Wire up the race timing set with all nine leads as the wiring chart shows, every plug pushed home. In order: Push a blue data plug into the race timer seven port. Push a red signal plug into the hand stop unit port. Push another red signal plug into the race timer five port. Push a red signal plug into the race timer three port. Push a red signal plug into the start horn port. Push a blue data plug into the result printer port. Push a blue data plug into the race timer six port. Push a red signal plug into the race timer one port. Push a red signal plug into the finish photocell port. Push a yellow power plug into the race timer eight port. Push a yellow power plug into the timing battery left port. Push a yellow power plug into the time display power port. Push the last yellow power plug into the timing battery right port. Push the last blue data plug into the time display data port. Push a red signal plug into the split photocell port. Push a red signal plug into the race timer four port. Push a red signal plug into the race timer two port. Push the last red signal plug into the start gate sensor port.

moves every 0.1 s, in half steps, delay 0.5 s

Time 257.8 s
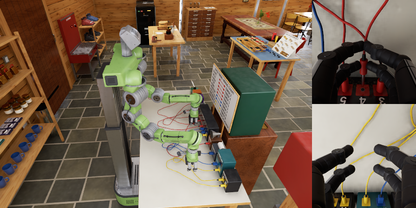C535 R545754438500600500496500600031t518477647i518523646m482523647r482476647e482714477 L568767556497600500495500600000t519504645i518495645m482489645r482511645e496708577

hold
L499498502
hold
L504498501
L516498500498498499500
L521498499
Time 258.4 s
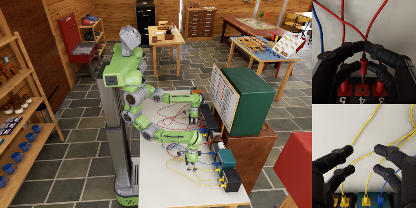C535 R545754438500600500496500600031t518477647i518523646m482523647r482476647e482714477 L568767556497600500495500600000t519504645i518495645m482489645r482511645e496708577

L516500500500498500500
L512498502
L509498502
L507496503
hold
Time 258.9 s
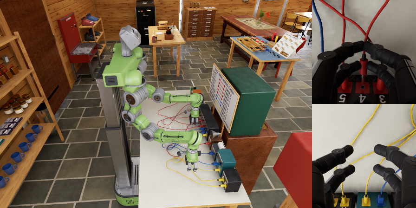C535 R545754438500600500496500600031t518477647i518523646m482523647r482476647e482714477 L571767556497600499495501600000t519504645i518495645m482489645r482511645e497707577

L499498502
hold
hold
L509498502
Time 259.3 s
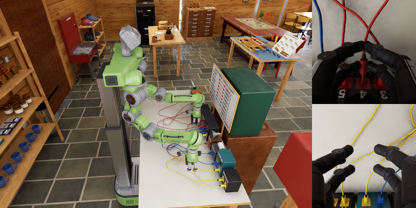C535 R545754437500600500496500600031t518477647i518523646m482523647r482476647e482714477 L574767556497600500494500600000t519504645i518495645m482489645r482511645e501706576

L516498503
L522498502
L522498502
L522496502
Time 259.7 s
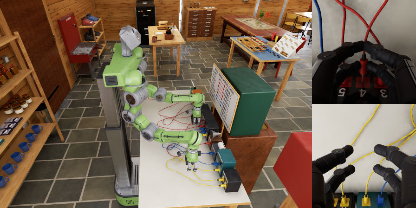C535 R545754438500600500496500600031t518477647i518523646m482523647r482476647e482714477 L574767556497600500494500600000t519504645i518495645m482489645r482511645e501706576

L520494503
L522496502
L520496503
L519494502
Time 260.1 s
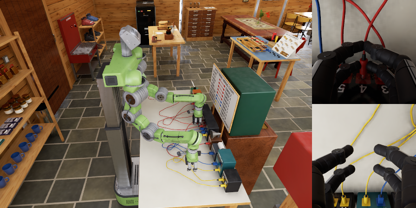C535 R545754438500600500496500600031t518477647i518523646m482523647r482476647e482714477 L577767556497600500494500600000t519504645i518495645m482489645r482511645e504705576

L517494501
hold
hold
hold
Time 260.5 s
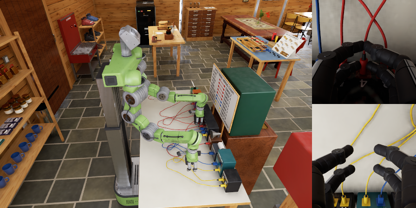C535 R545754438500600500496500600031t518477647i518523646m482523647r482476647e482714477 L580767556496600500494500600000t519504645i518495645m482489645r482511645e507704575

L504496501
L494496501
L494498501
L496498502
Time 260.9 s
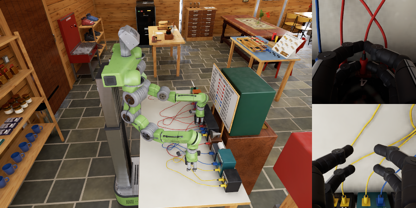C535 R544754438501600500496500600031t518477647i518523646m482523647r482476647e482714476 L580767556496600500494500600000t519504645i518495645m482489645r482511645e509703575

hold
hold
Lt500471479i500542465m500543468r500456467
L499498502t500480487i500531478m500533479r500466478
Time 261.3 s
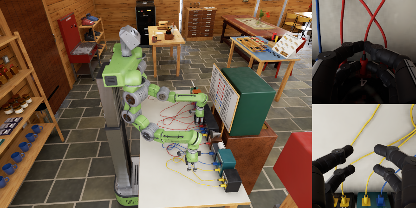C535 R545755438500600500496500600031t518477647i518523646m482523647r482476647e482714476 L580767556497600500494500600000t519504645i518495645m482489645r482511645e507704575

Lt500500497i500507494m500511494r500488494
Lt500514502i500487501m500493501r500507501
L499496502t500516502i500484502m500490501r500510501
Lt500512502m500490502r500510501
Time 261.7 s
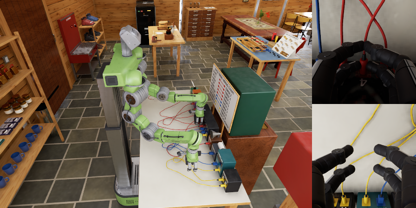C535 R545754437500600500496500600031t518477647i518523646m482523647r482476647e482714477 L580767556497600500494500600000t519504645i518495645m482489645r482511645e506704575

L499492502
L496488502m500498500r500502500
L490472510
L484456523m500501500
L478456562
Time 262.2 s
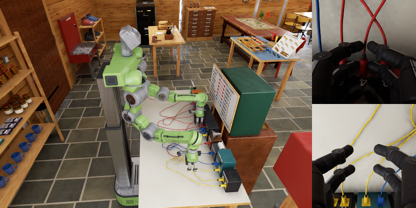C535 R545754438500600500496500600031t518477647i518523646m482523647r482476647e482714477 L580767556497600500494500600011t519515646i518488645m482484646r482516646e506704575

L474470600500502500500
L472486627500504503500
L475496634500504503500e481514546
L476502635500504503500e484516546
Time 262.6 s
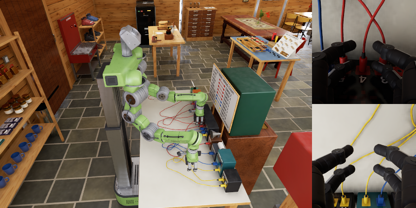C535 R545755437500600500496500600031t518477647i518523646m482523647r482476647e482714477 L579764557497600500494500600025t519520646i518480647m482479646r482521646e506703576

L476504635502504501500e488512544
L477502633502506501500e493506543
Re501498498 L476502632502506501500e498508544
Re500496500 L475502634502506501500e504506547
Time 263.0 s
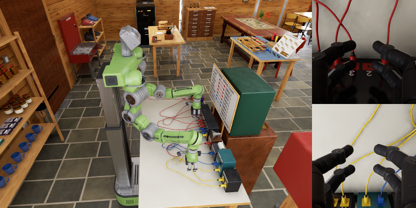C535 R545754437500600500496500600031t518477647i518523646m482523647r482476647e482714477 L575757575497600499495500600025t519520646i518480647m482479647r482521646e500703583

Re500494500 L475502634503504503500e508504548
L475502634503504503500
L476502632502506501500
L477502630502506501500
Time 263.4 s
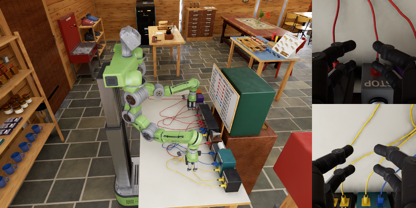C535 R545754438500600500496500600031t518477647i518523646m482523647r482476647e482715476 L570758606496600499499501600025t519520646i518480647m482479647r482521646e497706595

L477504628502504501500
L480510615
L483518597503502500500
L490530564
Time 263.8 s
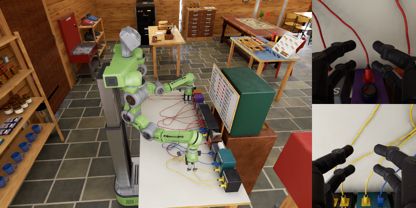C535 R545754438500600500496500600031t518477647i518523646m482523647r482476647e482714477 L565759630495600500502501600025t519520646i518480647m482479647r482521646e498707602

L495534532
L498524509
hold
hold
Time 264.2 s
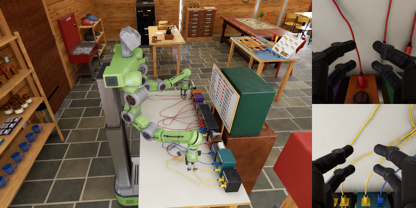C535 R545754438500600500496500600031t518477647i518523646m482523647r482476647e482714477 L561760657494600499505501600025t519520646i518480647m482479647r482521646e501705615

hold
hold
hold
hold
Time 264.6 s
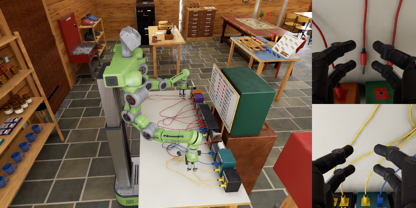C535 R545754438500600500496500600031t518477647i518523646m482523647r482476647e482714477 L560766666493600500506501600025t519520646i518480647m482479647r482521646e502705620

L498498496
hold
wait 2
L499520502499500502500t500498500i500503500m500503500r500498500
L500542503t500496500i500505500m500505500r500495500
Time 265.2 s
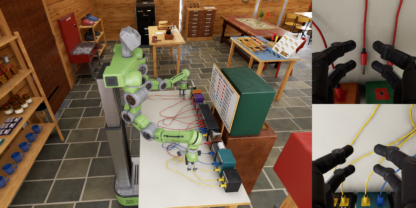C535 R545754438500600500496500600031t518477647i518523646m482523647r482476647e482714477 L560766666494600501506500600025t519520646i518480647m482479647r482521646e502706619

L500546503t500496500i500505500m500505500
L500534500t500496500i500505500m500506500r500495500
L498522499t500496500i500505500m500506500r500495500
L497514497t500496500i500505500m500506500r500495500
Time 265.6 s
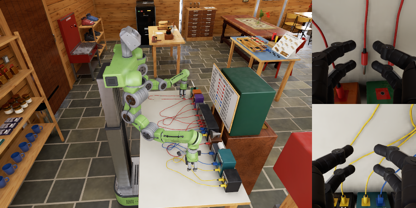C535 R545754438500600500496500600031t518477647i518523646m482523647r482476647e482714477 L560766665494600501506500600025t519520646i518480647m482479647r482521646e502706619

L496512499502500501500t500496500i500505500m500505500r500496500
Lt500496500i500505500m500502500r500501500
Lt500496500i500505500m500501500r500501500
Lt500496500i500506500
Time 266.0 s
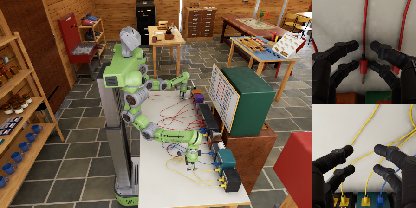C535 R545754438500600500496500600031t518477647i518523646m482523647r482476647e482714477 L560775666493600500506501600014t519516646i518485647m482485647r482516646e503707620

Lt500496500m500501500
Lt500496500i500505499m500500501
Lt500495500i500506499
Lt500495500
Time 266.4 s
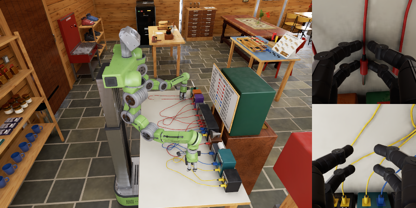C535 R544754437501600500496500600031t518477647i518523646m482523647r482476647e482714477 L560775666494600501506500600005t519511646i518490647m482487647r482514647e503707620

Lt500494499
Lt500492496i500512494m500509497r500491497
Lt500478487i500532480m500529485r500472486
Lt500468477i500545462m500543470r500457471
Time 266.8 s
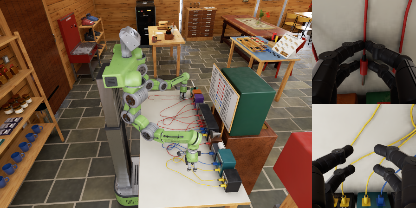C535 R545754437500600500496500600031t518477647i518523646m482523647r482476647e482714477 L560775666494600501507500600000t519507647i518494647m482486646r482514646e503708620

L496510499t500465473i500549456m500545465r500455466
Lm500545466
Lt500466475i500548457r500456467
hold
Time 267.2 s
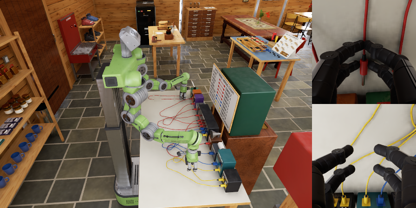C535 R545754437500600500496500600031t518477647i518523646m482523647r482476647e482714477 L560775666494600501507500600000t519505648i518494648m482486646r482514646e503708620

L496508499
L496500499
L496488499
L496456499
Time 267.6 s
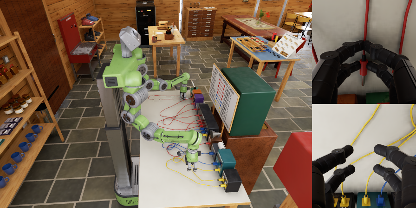C535 R545754438500600500496500600031t518477647i518523646m482523647r482476647e482714477 L561775666493600501506500600000t519504646i518495648m482489645r482511645e503707620

L495422493
L489394473
L482382449498498499500
L475386426498496499500
L473402406
L475432385498496499500
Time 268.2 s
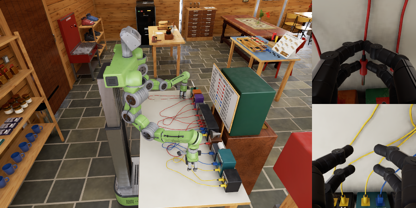C535 R545754438500600500496501600031t518477647i518523646m482523647r482476647e482714477 L560770666493600501506500600000t519504646i518495648m482489645r482511645e503707620

L484460369498496499500
L495488360497496500500
L506504359496494502500
L512516361496494502500
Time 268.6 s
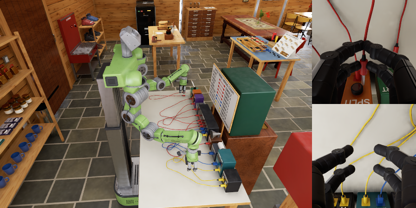C535 R545754438500600500496500600031t518477647i518523646m482523647r482476647e482714477 L556747654494600501505499600000t519504646i518495648m482489645r482511645e498701614

L514520362497496500500
L508526360498496499500
L502534363498496499500
L507548370497496497500
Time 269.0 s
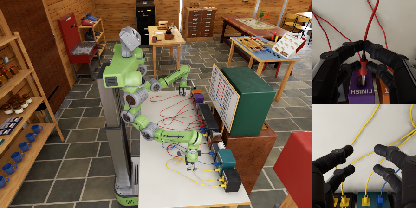C535 R545754438500600500496500600031t518477647i518523646m482523647r482476647e482714477 L554740627496600501502499600000t519504646i518495648m482489645r482511645e489697600

L520560380497496497500
L535568405
L543570434
L539562467498498499500
